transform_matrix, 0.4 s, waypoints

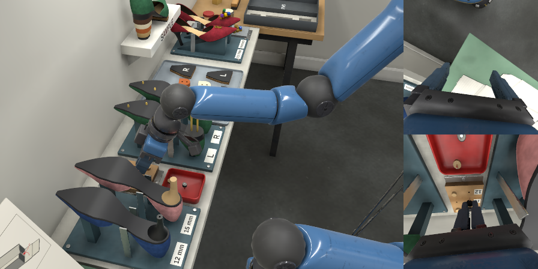R 725 -211 60, 41 -9 -91, 21 98 0, 10. L 529 184 52, 0 0 -100, 0 100 0, 94. Camera 690 477 761, -12 -74 -66, -99 15 1
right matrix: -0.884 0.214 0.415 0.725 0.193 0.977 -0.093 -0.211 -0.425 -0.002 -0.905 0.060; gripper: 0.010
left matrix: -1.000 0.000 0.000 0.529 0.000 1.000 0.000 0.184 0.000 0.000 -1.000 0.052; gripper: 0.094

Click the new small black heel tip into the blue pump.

right matrix: -0.869 0.285 0.404 0.690 0.259 0.959 -0.120 -0.190 -0.421 0.000 -0.907 0.152; gripper: 0.000
